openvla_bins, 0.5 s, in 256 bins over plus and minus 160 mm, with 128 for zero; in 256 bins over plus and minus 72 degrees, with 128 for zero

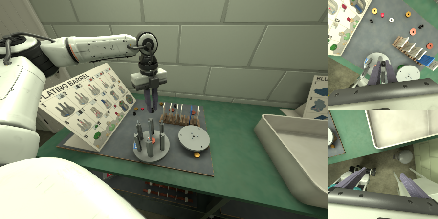R 462 162 118, 0 79 62, 85 33 -42, 128. L -55 -5 503, 0 78 62, 85 -33 42, 18. Head 32 38. Camera 490, 0 -79 -62

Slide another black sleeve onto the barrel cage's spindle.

128 128 128 128 128 128 255 123 148 70 128 128 128 25 128 128
